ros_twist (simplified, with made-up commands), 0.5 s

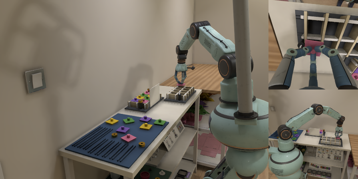R 393 -506 94, 0 0 -100, 43 90 0, 10, tips 0 -13 146, 11 6 146, -12 7 146. Base. Camera -110 1157 537, 47 -84 -28, -88 -48 -4

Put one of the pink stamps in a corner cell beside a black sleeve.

twist: {linear: {x: 0.003, y: 0.004, z: -0.007}, angular: {x: -0.01, y: -0.01, z: 0.14}}
gripper: {position: 0.000}
thumb: {thumb_x: 0.000, thumb_y: 0.000, thumb_z: 0.000}
index: {index_x: 0.000, index_y: 0.000, index_z: 0.000}
middle: {middle_x: 0.000, middle_y: 0.000, middle_z: 0.000}
cmd_vel: {linear: {x: 0.000, y: 0.000}, angular: {z: 0.000}}
